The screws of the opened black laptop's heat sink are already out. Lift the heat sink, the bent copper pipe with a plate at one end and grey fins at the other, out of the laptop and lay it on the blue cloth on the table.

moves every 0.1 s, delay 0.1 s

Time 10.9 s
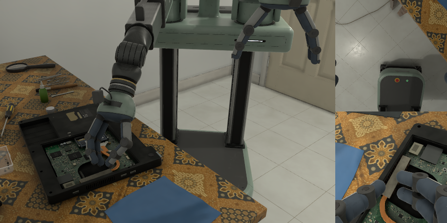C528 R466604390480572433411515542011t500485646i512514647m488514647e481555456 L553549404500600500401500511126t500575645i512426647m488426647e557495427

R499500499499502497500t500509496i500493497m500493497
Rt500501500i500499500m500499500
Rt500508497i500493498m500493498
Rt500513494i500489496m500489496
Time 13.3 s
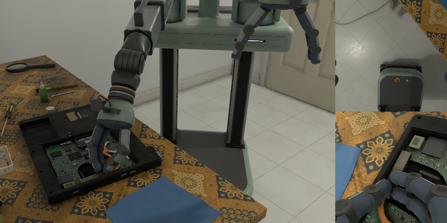C528 R466607389481571432412519544000t500492646i512506647m488508647e480559455 L553549404500600500401500511126t500575645i512426647m488426647e557495427

Rt500506496i500498498m500495497
R500500500t500509496i500495498m500493497
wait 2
R500497500
R500494500t500510496i500497499m500491497
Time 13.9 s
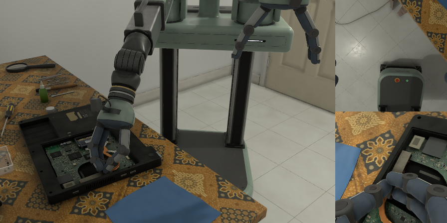C528 R466608389481571432412519544000t500492646i512503645m488508647e480559455 L553549404500600500401500511126t500575645i512426647m488426647e557495427

R500489500t500509496i500498499m500492497
R500484500t500508497i500499500
R500479501m500492497
R500476501
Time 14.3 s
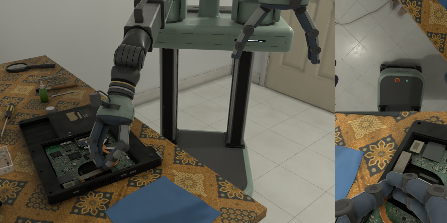C528 R466604389481571432412519544000t500493646i512503645m488509647e480556455 L553549404500600500401500511126t500575645i512426647m488426647e557495427

R500475500
R500478500
R500484500
hold
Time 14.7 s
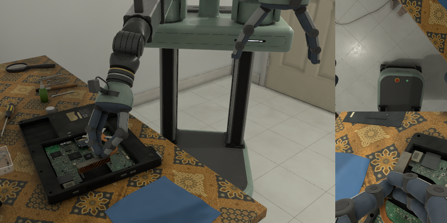C528 R466596389481571432412519544000t500493646i512503645m488509647e480550455 L553549404500600500401500511126t500575645i512426647m488426647e557495427

hold
hold
R507496493499500500500
R515494486
R527492475498499500500
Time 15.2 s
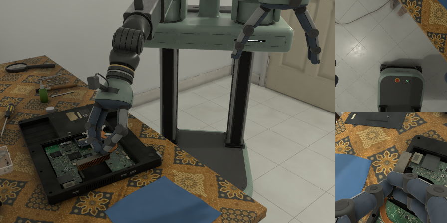C528 R466595389481571432412519544000t500493646i512503645m488509647e481548455 L553549404500600500401500511126t500575645i512426647m488426647e557495427

R536492468
R542494462498499501500
R545496459498499500500
R544500459498499500500
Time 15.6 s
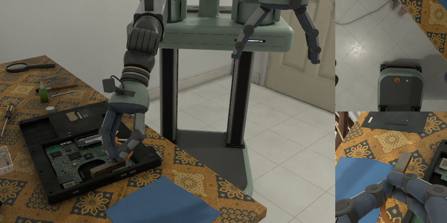C528 R479593377482570431412520543000t500493646i512503645m488509647e493547443 L553549404500600500401500511126t500575645i512426647m488426647e557495427

R542503461497499500500
R539507465
R535511468498499500500
R530514473498499500500
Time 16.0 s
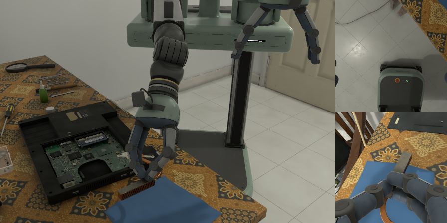C528 R492594365482568429412521542000t500493646i512503645m488509647e501549433 L553549404500600500401500511126t500575645i512426647m488426647e557495427

R525517477498499500500
R520519483
R514521488499499500500
R508520493
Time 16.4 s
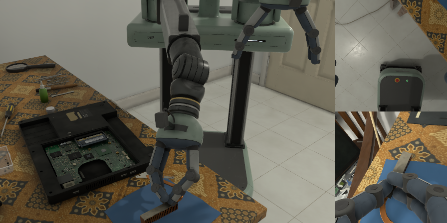C528 R502601356483567428411521541000t500493646i512503645m488509647e510557424 L553549404500600500401500511126t500575645i512426647m488426647e557495427

R504518497
R501514499
R500509500
Rt500506497i500496499m500495498
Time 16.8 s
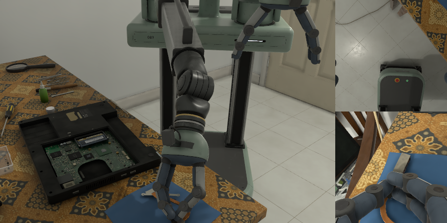C528 R503606354483566427411522540000t500495645i512503646m488505646e511561423 L553549404500600500401500511126t500575645i512426647m488426647e557495427

R500502501t500508496i500495498m500494498
Rt500509495i500494497m500493497
Rt500511495i500493497m500492497
Rt500512494i500492496m500492496
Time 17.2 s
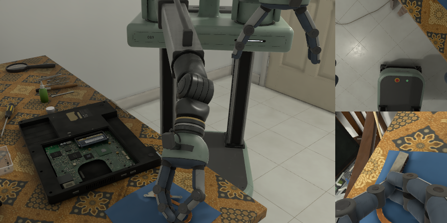C528 R504607354483566427411522540000t500496645i512503646m488504646e511562423 L553549404500600500401500511126t500575645i512426647m488426647e557495427

Rm500492496
R500500500t500503497i500500499m500500498
R500499500t500486500i500515501m500515501
R500497500t500475501i500525501m500524501
R500495501t500474502i500523502m500523502
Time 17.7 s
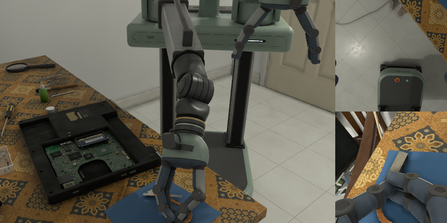C528 R504607354483566427411522540000t500495644i512506645m488506645e511562423 L553549404500600500401500511126t500575645i512426647m488426647e557495427

R500488501t500484501i500515501
R500481501
R500468500
R500457500
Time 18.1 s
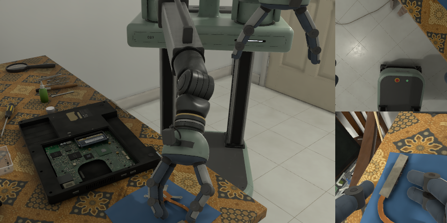C528 R504605354483567427411522540041t500470646i512528647m488528647e511560423 L553549404500600500401500511126t500575645i512426647m488426647e557495427

R500450500
R500449500
R499456500
R499466501
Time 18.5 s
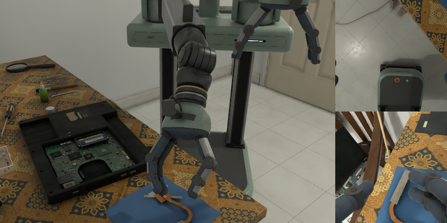C528 R504589354483566427411522540042t500470646i512529647m488529647e511547424 L553549404500600500401500511126t500575645i512426647m488426647e557495427

R500479501
hold
hold
R500499500
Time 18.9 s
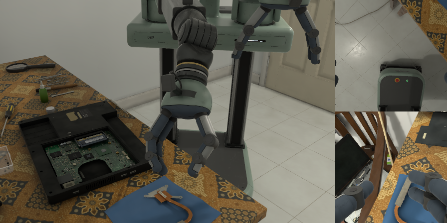C528 R503580354483567427411522540042t500470646i512529647m488529647e511539424 L553549404500600500401500511126t500575645i512426647m488426647e557495427

hold
hold
hold
hold
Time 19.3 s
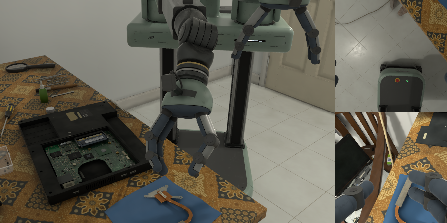C528 R504580354483566427411522540042t500470646i512529647m488529647e511539424 L553549404500600500401500511126t500575645i512426647m488426647e557495427

hold
hold
hold
hold
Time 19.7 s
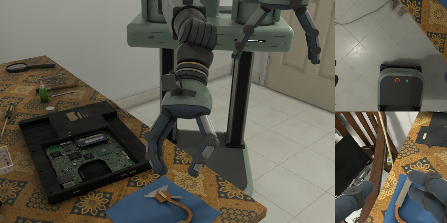C528 R503580354483566427411522540042t500470646i512529647m488529647e511539424 L553549404500600500401500511126t500575645i512426647m488426647e557495427

done
